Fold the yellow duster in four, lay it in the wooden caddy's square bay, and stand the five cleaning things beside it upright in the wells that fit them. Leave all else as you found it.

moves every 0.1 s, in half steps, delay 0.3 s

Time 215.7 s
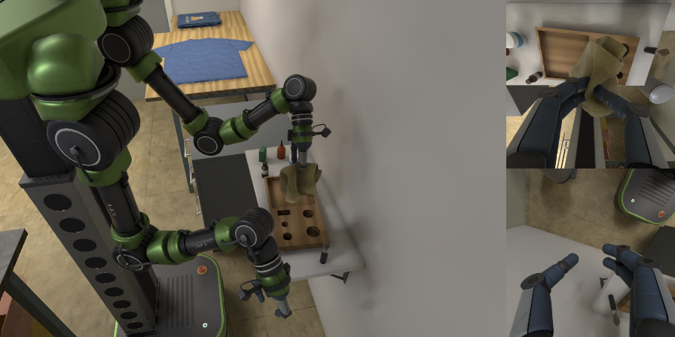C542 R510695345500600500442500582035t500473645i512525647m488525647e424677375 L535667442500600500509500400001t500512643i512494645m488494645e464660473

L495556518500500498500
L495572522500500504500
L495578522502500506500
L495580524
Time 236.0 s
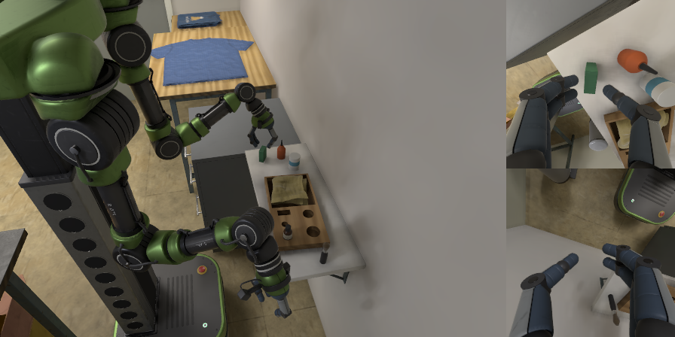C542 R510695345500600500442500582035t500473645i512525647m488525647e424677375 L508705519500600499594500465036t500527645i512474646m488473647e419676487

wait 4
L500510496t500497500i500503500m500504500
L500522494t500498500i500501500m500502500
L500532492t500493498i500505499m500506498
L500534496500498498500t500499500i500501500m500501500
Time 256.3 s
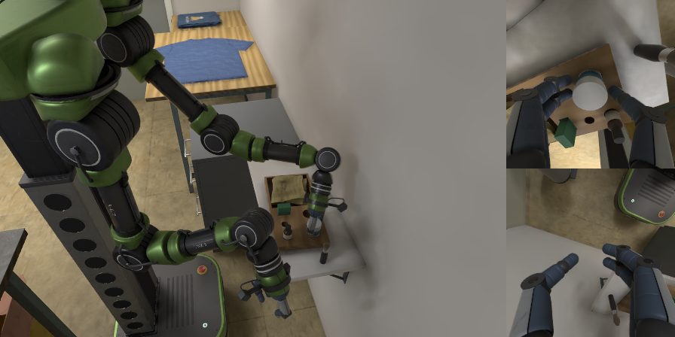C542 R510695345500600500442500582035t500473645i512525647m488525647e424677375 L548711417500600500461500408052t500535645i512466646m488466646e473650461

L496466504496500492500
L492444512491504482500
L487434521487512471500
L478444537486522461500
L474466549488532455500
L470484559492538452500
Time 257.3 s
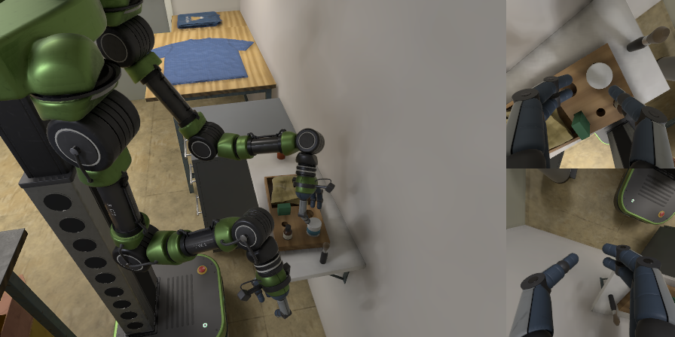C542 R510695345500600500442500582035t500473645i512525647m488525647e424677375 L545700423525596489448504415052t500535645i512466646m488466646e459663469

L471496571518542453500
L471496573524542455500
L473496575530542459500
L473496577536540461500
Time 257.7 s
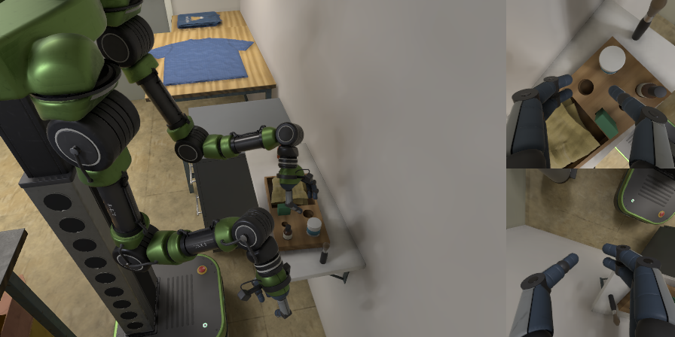C542 R510695345500600500442500582035t500473645i512525647m488525647e424677375 L541699433548586482433522429052t500535645i512466646m488466646e445670475

L473496579541538466500
L475496579545538468500
L475494579547536472500
L477494579551536476500
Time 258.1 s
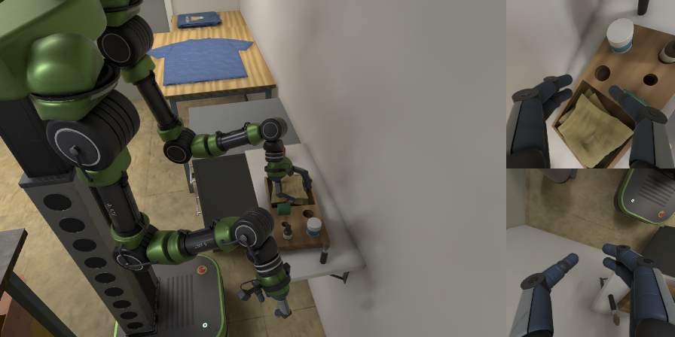C542 R510695345500600500442500582035t500473645i512525647m488525647e424677375 L537698445563575481427548451052t500535645i512466646m488466646e434674479

L479494579553534480500
L481494579555534486500
L483492581556534490500
L483494581558534492500
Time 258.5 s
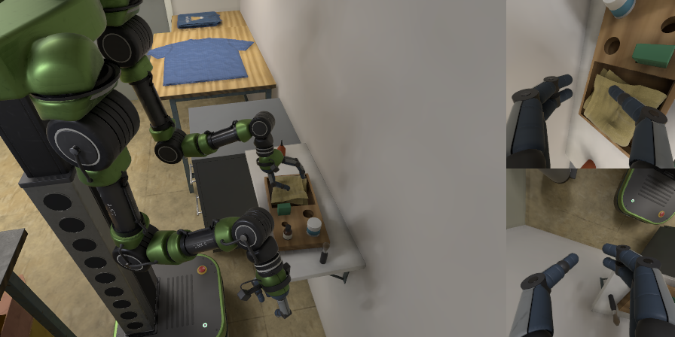C542 R510695345500600500442500582035t500473645i512525647m488525647e424677375 L534698456571569484429567477052t500535645i512466646m488466646e426676481

L485492581558532494500
L487494580558532498500
L487492580558532502500
L489492580558534508500
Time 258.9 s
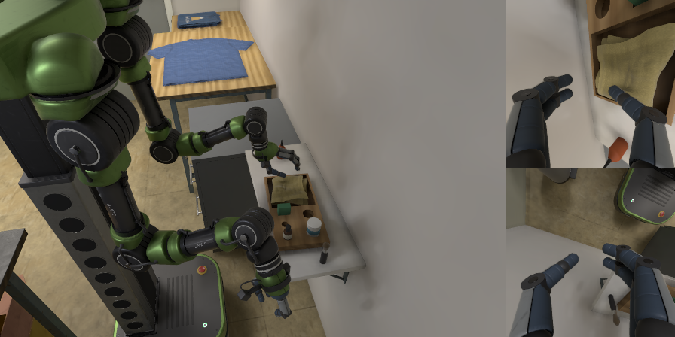C542 R510695345500600500442500582035t500473645i512525647m488525647e424677375 L531696471574567491435574516052t500535645i512466646m488466646e421676482

L491492580558534512500
L493492580553534520500
L495492576549534524500
L497492574545536532500
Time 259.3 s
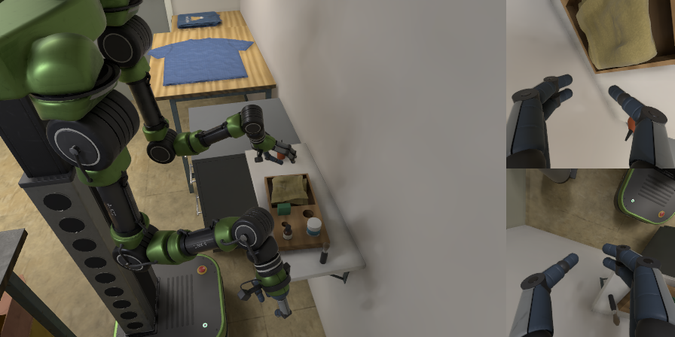C542 R510695345500600500442500582035t500473645i512525647m488525647e424677375 L529696483573569499441563550052t500535645i512466646m488466646e419677482

L497492572540536538500
L497492570534538543500
L499492568528538545500
L501492566522538549500
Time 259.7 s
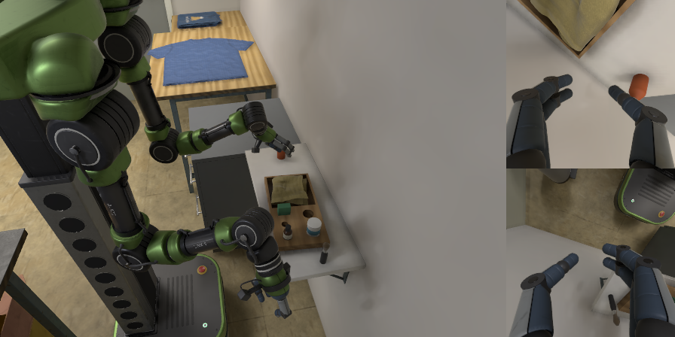C542 R510695345500600500442500582035t500473645i512525647m488525647e424677375 L528695496564577506447539575052t500535645i512466646m488466646e421676482

L501492564516538551500
L501492562510538552500
L504494558504538552500
L504496554500538552500
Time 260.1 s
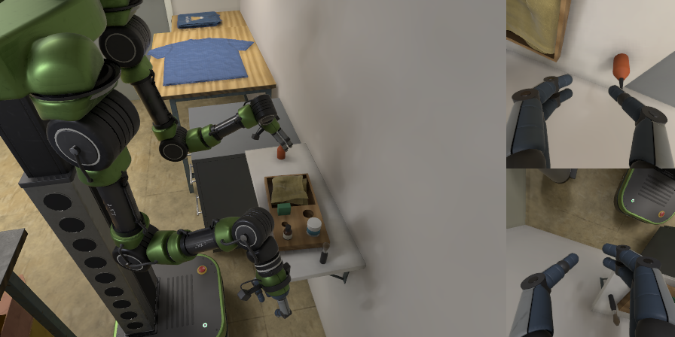C542 R510695345500600500442500582035t500473645i512525647m488525647e424677375 L528694507545589508459513590052t500535645i512466646m488466646e430675484

L504502548496534550500
L502514538494524540500
L501524526493514528500
L497522514495506516500
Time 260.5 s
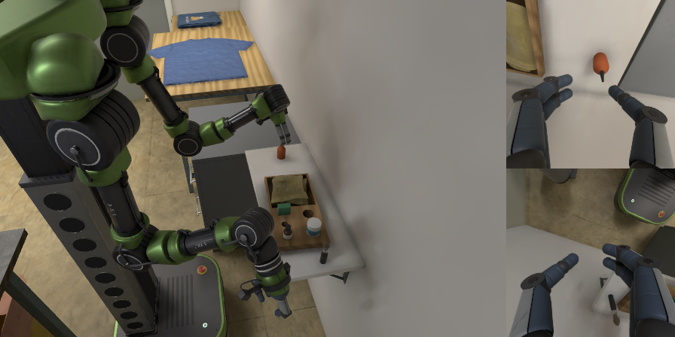C542 R510695345500600500442500582035t500473645i512525647m488525647e424677375 L528693517519598505477500597052t500535645i512466646m488466646e442672487

hold
L498504502
hold
hold
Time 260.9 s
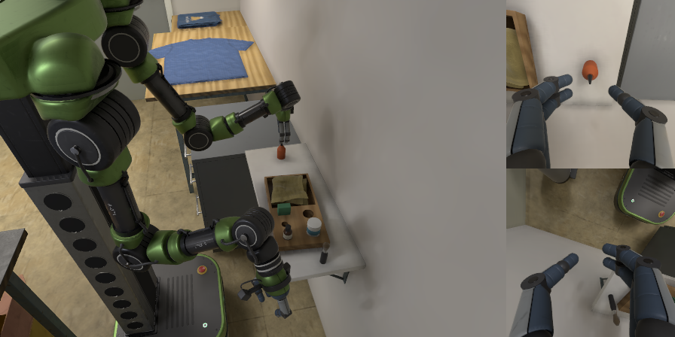C542 R510695345500600500442500582035t500473645i512525647m488525647e424677375 L528696522501600500488500599052t500535645i512466646m488466646e449669490

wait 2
L498508498500500498500t500495500i500505500m500505500
L496522496
L496544494t500499500i500501500m500501500
L498562496t500494499i500505499m500505499
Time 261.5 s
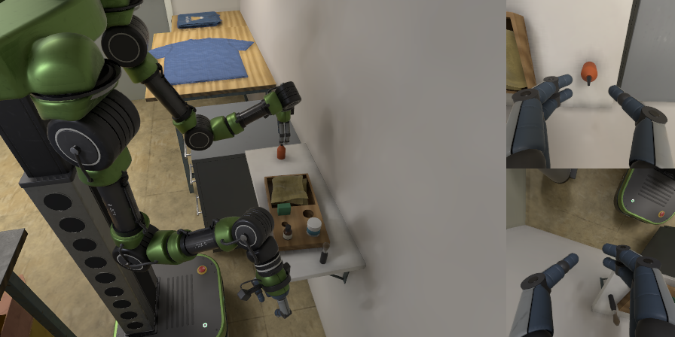C542 R510695345500600500442500582035t500473645i512525647m488525647e424677375 L528697522500600500488500599052t500535645i512466646m488466646e450668490

L498570498t500498500i500502500m500502500
L498566500t500492499i500506499m500506499
L498554500t500501501i500499501m500499501
L498542500
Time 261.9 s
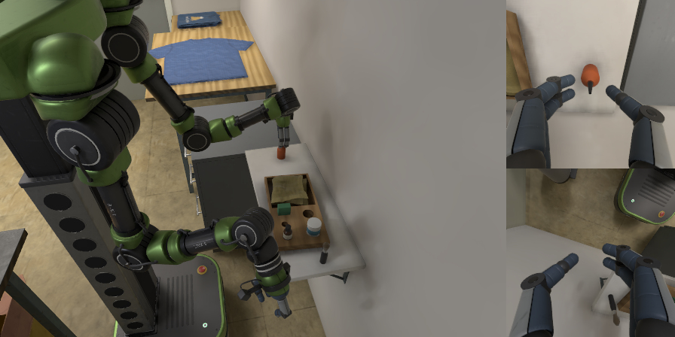C542 R510695345500600500442500582035t500473645i512525647m488525647e424677375 L528704521500600500488500599042t500530645i512470646m488471646e448669489

L498526500t500504501
Li500499500m500499500
hold
hold
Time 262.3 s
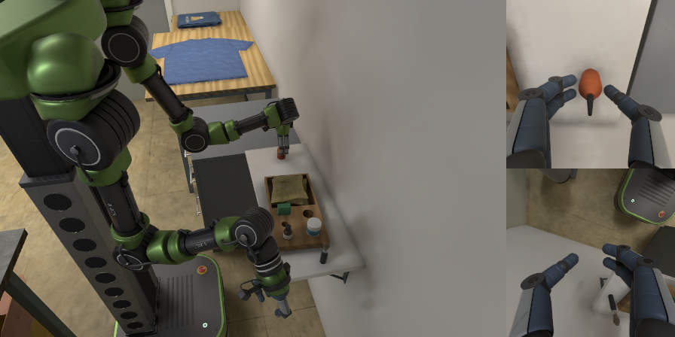C542 R510695345500600500442500582035t500473645i512525647m488525647e424677375 L528712521500600500488500599040t500528645i512471647m488472647e446670489

L498498500
hold
Lt500495500i500505500m500505500
hold
Lt500494500i500505500m500505500
Lt500495500i500505500m500505500
Lt500495500i500505500m500505500
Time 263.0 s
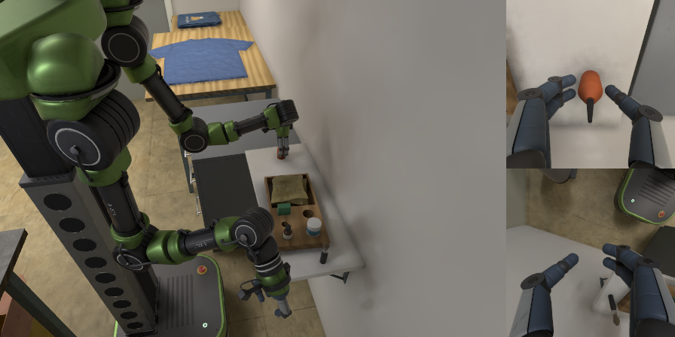C542 R510695345500600500442500582035t500473645i512525647m488525647e424677375 L528714521500600500488500599041t500530646i512471647m488471647e445670489

Lt500497500i500505500m500505500
Lt500499500i500501500m500501500
Lt500495498i500503499m500503499
Lt500492497i500505498m500506498
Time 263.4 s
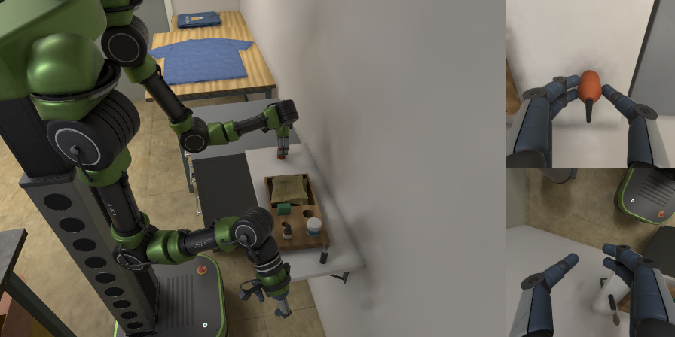C542 R510695345500600500442500582035t500473645i512525647m488525647e424677375 L528714521500600500488500599029t500524646i512477647m488477647e445670489

Lt500490497i500507498m500508498
hold
Li500507498m500508498
hold
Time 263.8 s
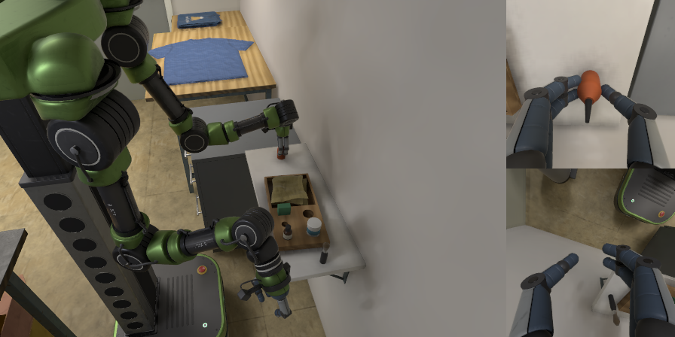C542 R510695345500600500442500582035t500473645i512525647m488525647e424677375 L528714521500600500488500599026t500522645i512479647m488478647e445670489

hold
L498484500
L498466498
L499438486500502500500
L497422466500506500500
L495426432500520500500
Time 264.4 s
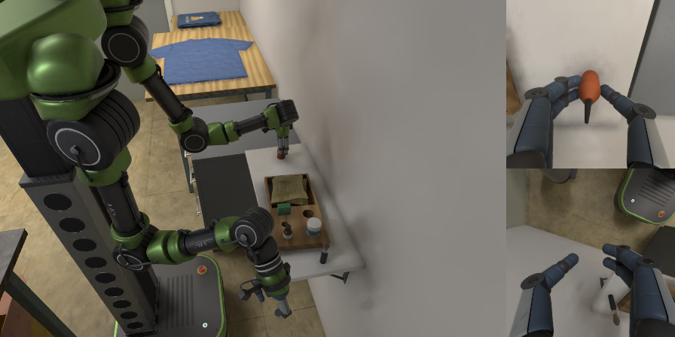C542 R510695345500600500442500582035t500473645i512525647m488525647e424677375 L528714521500600500488500599025t500521645i512479647m488479647e445670489

L494442400500532500500
L495466376500544500500
L498480366500548500500
L502488362500550500500
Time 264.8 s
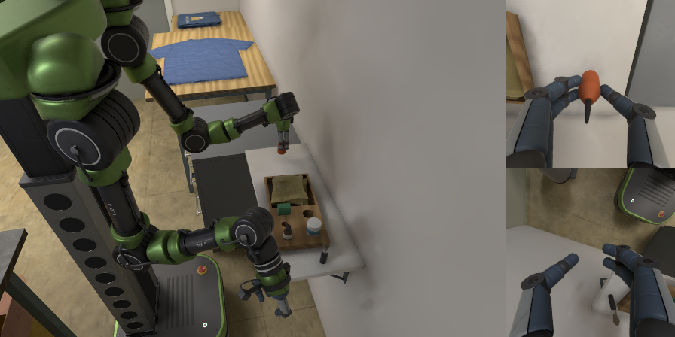C542 R510695345500600500442500582035t500473645i512525647m488525647e424677375 L528703517501600500491500600024t500521645i512479646m488479647e446670488

L508490362500548500500
L514492362500548500500
L520492365498550500500
L526492365498550500500
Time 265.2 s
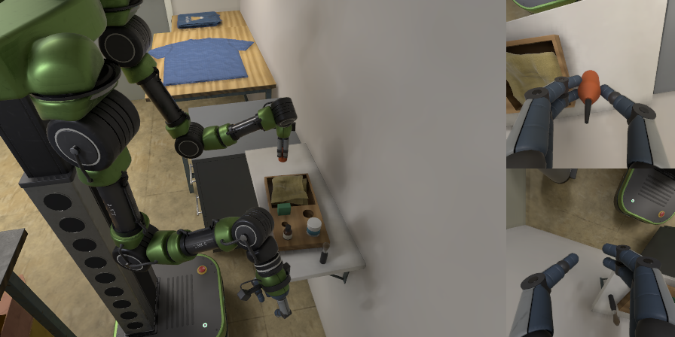C542 R510695345500600500442500582035t500473645i512525647m488525647e424677375 L528699497500600501516499599024t500521645i512479646m488479647e443671482

L532492365498550500500
L538490367500548500500
L543490370498548500500
L547490372498550500500
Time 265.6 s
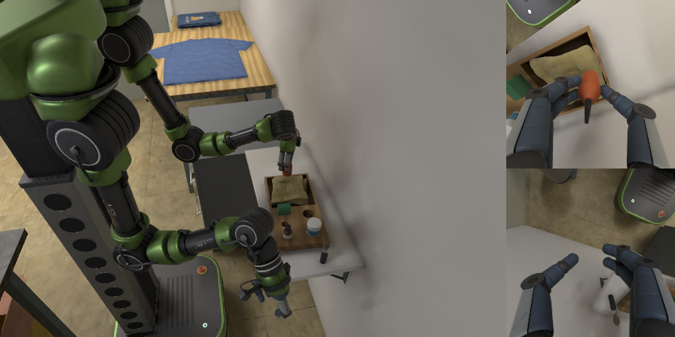C542 R510695345500600500442500582035t500473645i512525647m488525647e424677375 L530698478500600501539499592024t500521645i512479646m488479647e444671476

L551494376498548500500
L549512388498542498500
L542532406500534498500
L529546437498522498500
